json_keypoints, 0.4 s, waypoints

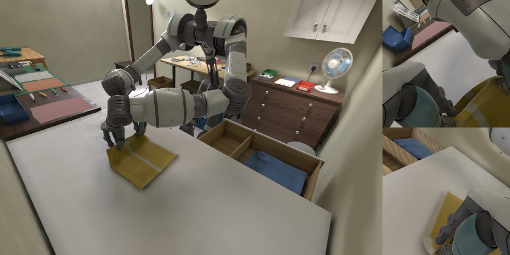R 682 101 220, -1 0 -100, -8 100 0, 0, tips 20 43 153, 34 60 154, 5 62 154. L 818 115 223, 1 0 -100, -8 100 0, 0, tips 22 -40 153, 33 -60 154, 6 -58 153. Base. Camera 1072 745 736, -65 -52 -55, -65 75 5
{"right": {"points": [683.0, 100.5, 340.0, 682.9, 90.6, 220.0, 681.3, 110.5, 220.0], "thumb": [19.9, 43.2, 153.3], "index": [33.9, 60.5, 154.4], "middle": [5.1, 62.3, 154.3]}, "left": {"points": [817.0, 114.2, 342.5, 817.6, 124.5, 222.5, 819.2, 104.6, 222.5], "thumb": [22.5, -40.4, 153.1], "index": [33.1, -60.1, 154.2], "middle": [5.9, -57.8, 153.4]}, "base": [0.0, 0.0, 0.000]}

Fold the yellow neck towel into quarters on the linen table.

{"right": {"points": [682.0, 117.2, 349.8, 681.5, 103.5, 230.1, 679.9, 123.5, 229.5], "thumb": [24.6, 69.8, 143.8], "index": [28.5, 44.1, 146.9], "middle": [6.4, 52.8, 149.5]}, "left": {"points": [816.1, 130.4, 351.8, 817.3, 137.4, 231.6, 819.0, 117.5, 232.1], "thumb": [23.9, -67.3, 143.8], "index": [28.5, -43.5, 146.6], "middle": [6.6, -51.8, 150.1]}, "base": [-0.2, 0.1, 0.000]}
